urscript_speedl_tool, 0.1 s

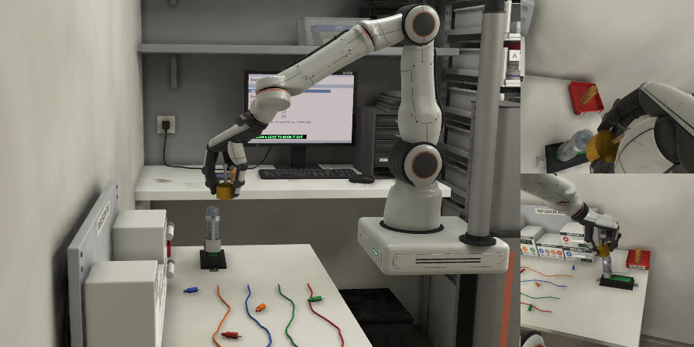R -85 365 1748, 1 100 4, -81 -1 58, 40, tips 21 38 176, 34 99 178, 9 99 177, -14 60 80, -31 59 72. Camera 1460, 0 18 98, 100 -1 0

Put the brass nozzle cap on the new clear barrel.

speedl(in_tool([0.074, 0.088, 0.047, -0.05, -0.09, -0.49]), a=5)
rq_move(207)
set_thumb([0.000, 0.000, 0.000])
set_index([0.000, 0.000, 0.000])
set_middle([0.000, 0.000, 0.000])
set_ring([0.000, 0.000, 0.000])
set_little([0.000, 0.000, 0.000])
